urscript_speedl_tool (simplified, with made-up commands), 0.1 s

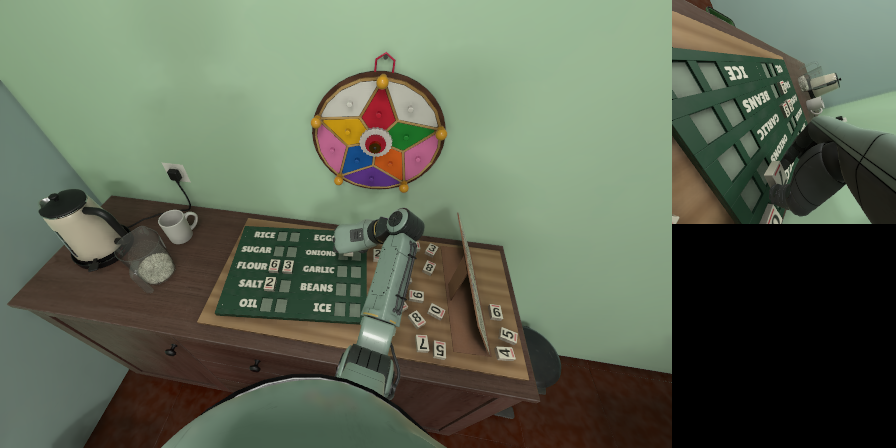R 39 755 564, -2 87 50, -100 0 -5, 13, tips 19 32 149, 21 76 150, 8 53 76, -13 51 68. Base. Head -16 49. Camera 832, 0 75 66, 100 0 0

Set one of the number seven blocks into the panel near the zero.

speedl(in_tool([0.002, 0.033, 0.038, -0.10, -0.04, -0.17]), a=5)
rq_move(255)
set_thumb([0.010, 0.003, 0.000])
set_index([0.000, 0.000, 0.000])
set_middle([0.000, 0.010, 0.001])
set_ring([0.000, 0.013, -0.006])
set_base([0.000, 0.000, 0.00])
set_head([0.00, 0.00])
